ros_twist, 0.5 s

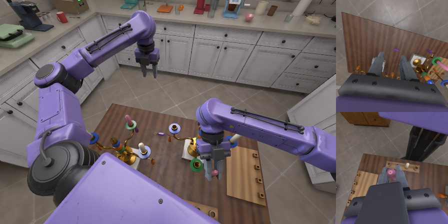R 257 -59 338, -57 -40 -71, -57 82 -1, 22. L 526 359 407, 0 0 -100, 32 -95 0, 42. Base. Head 29 54. Camera 114 35 808, 51 28 -81, 48 -88 0

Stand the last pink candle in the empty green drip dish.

right_twist: {linear: {x: 0.041, y: 0.055, z: -0.047}, angular: {x: 0.00, y: -0.02, z: 0.21}}
right_gripper: {position: 0.012}
left_twist: {linear: {x: 0.000, y: 0.000, z: 0.000}, angular: {x: 0.00, y: 0.00, z: 0.00}}
left_gripper: {position: 0.042}
cmd_vel: {linear: {x: 0.000, y: 0.000}, angular: {z: 0.000}}
head: {pan: 0.00, tilt: 0.00}
